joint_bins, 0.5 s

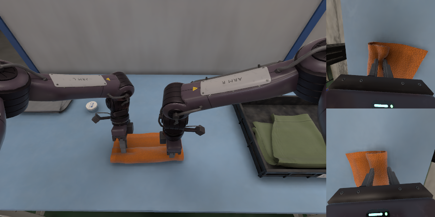R joints 100 15 -118 102 -62 4 82, 425 -32 67, 1 1 -100, -100 -6 -1, 37. L joints 93 21 -124 75 -74 33 53, 444 161 38, -44 -2 -90, 90 4 -44, 13. Torso joints 758. Base. Head 0 49. Camera 135 0 646, 66 0 -76, 0 -100 0

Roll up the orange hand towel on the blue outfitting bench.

128 131 124 164 132 74 156 93 128 128 128 127 128 128 128 27 128 128 128 128 128 128
